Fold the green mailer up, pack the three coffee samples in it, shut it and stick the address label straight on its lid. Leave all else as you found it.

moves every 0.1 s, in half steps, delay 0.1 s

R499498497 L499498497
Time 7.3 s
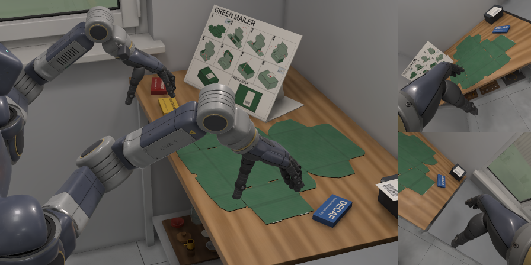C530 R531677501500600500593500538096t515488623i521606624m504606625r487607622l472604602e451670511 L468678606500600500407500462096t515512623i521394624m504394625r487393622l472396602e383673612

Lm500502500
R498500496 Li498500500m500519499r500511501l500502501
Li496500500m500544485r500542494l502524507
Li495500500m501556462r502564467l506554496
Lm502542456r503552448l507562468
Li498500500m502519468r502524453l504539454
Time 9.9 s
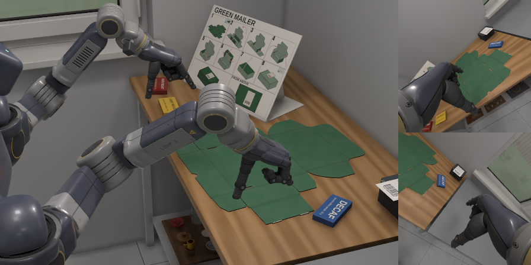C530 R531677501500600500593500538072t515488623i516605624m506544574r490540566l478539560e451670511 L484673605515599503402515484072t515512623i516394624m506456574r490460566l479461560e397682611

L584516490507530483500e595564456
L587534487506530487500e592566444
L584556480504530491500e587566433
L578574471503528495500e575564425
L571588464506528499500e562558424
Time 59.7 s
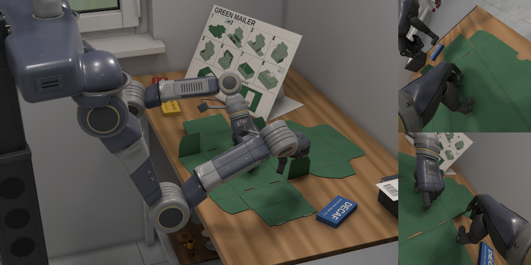C530 R556722591508596527543473586027t517517606i516576607m506543574r490540566l479539559e479716536 L532741621501600500458500591039t515491615i515416617m506456574r490460566l479461560e449705654

R430530433485488490500
R427538440492492494500
R427548450496496499500
R440562467497498500500
R457568481
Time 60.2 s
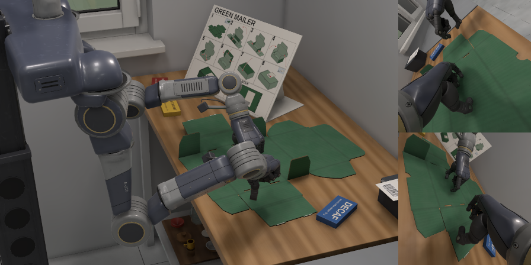C530 R536730573514597518533478592027t517517606i516576607m506543574r490540566l479539559e457722532 L532741621501600500458500591039t515491615i515416617m506456574r490460566l479461560e449705654

R476560493
R493546500
R500524503
R502508501
Li500499500
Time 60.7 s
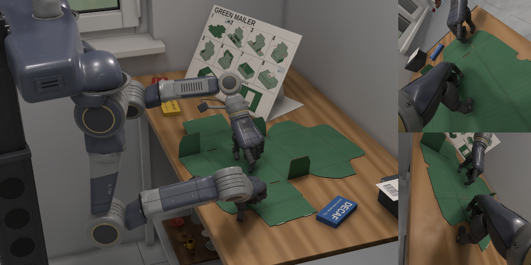C530 R530743571514597517532479592027t516518606i516576607m506543574r490540566l479539559e446723531 L531741621501600500458500591039t515490615i515415617m506456574r490460566l479461560e449705654

hold
Lt500497501
R500506507
R496506512
R495506514
R495504514 Li500499501
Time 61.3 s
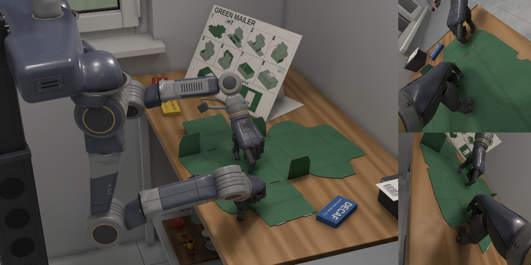C530 R529743572514598517532479592027t515518606i516576607m506543574r490540566l479539559e446723531 L532742621501600501458500591039t515490615i515415616m506456574r490460566l479461560e449705654

hold
R498502506
R498498506
R498490506
R497482508t503500500 Li499499502
R497476508
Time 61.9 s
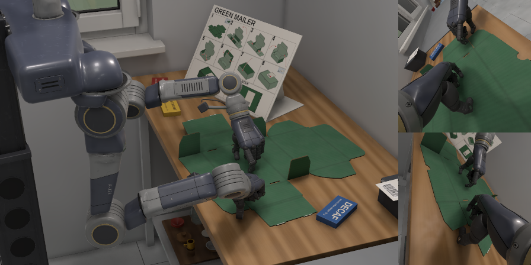C530 R529742573514598517532479592028t514516607i516576607m506543574r490540566l479539559e445723531 L532742621501600501458500591040t515491615i515416616m506456574r490460566l479461560e449705654

R495474511t504501499 Lt499496502
R495470514 Lt499495501
R490466520t505502499
R489464526
R485468531
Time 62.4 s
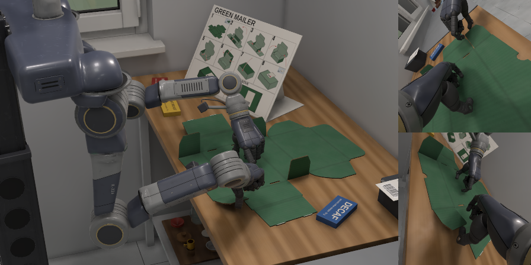C530 R528734576514597517532479592028t515517607i516576607m506543574r490540566l479539559e449723531 L532741620501600500458500591040t515491615i515416617m506456574r490460566l479461560e449705654

R486474529
R498496506502500501500
R512518477504500501500t504500500 Li500498501
R517538463510500497500t503499500
R516548464515500493500t501499500
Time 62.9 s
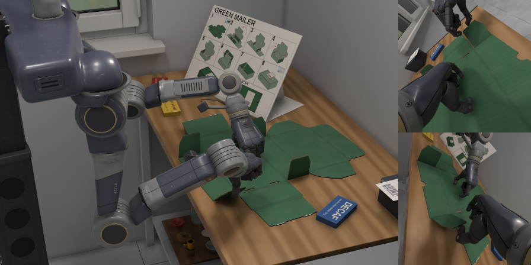C530 R528732576514597519532477592026t519518606i516576607m506543574r490540566l479539559e448723531 L532741621501600500458501591039t515490615i515415617m506456574r490460566l479461560e449705654

R510546475520498492500t497499500 Li499499500
R505540486523498492500
R502524494516500494500
hold
hold
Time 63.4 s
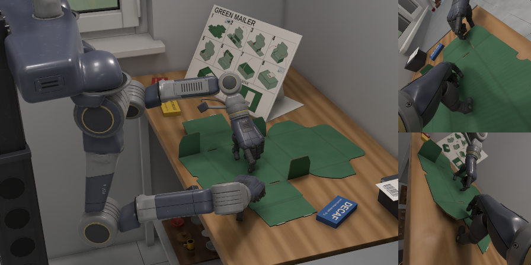C530 R530741572520592534529461587027t517518606i516576607m506543574r490540566l479539559e442722532 L532742621501600501458500591039t515490615i515415616m506456574r490460566l479461560e449705654

Li500500501
Rt499499500
R503504500
R504504501
hold
R503504500
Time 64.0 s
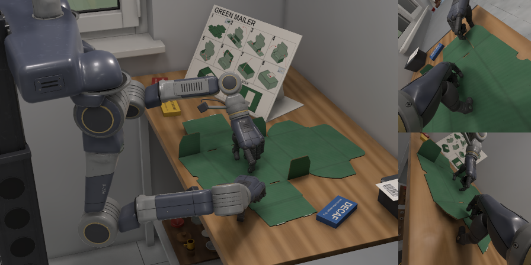C530 R530741572520592534529461587027t516517606i516576607m506543574r490540566l479539559e442722532 L532742621501600501458500591039t515490615i515415616m506456574r490460566l479461560e449705654

hold
Rt499500500
R500502507
R491500523 Li500500501
R486492534500500500500
R486474534499500502500
R488462533498502506500t501500500
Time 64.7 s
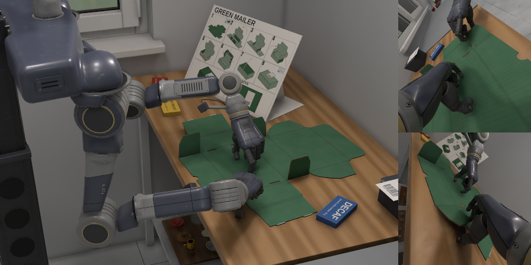C530 R528740577519592534530462588027t515517606i516576607m506543574r490540566l479539559e440722531 L532742621501600501458500591039t515491615i515415616m506456574r490460566l479461560e449705654

R486458539499506512500
R485464541503510517500
R488476538508514520500 Li499501501
R491486533512518521500
R492494529516520522500 Lt499495501i499501502
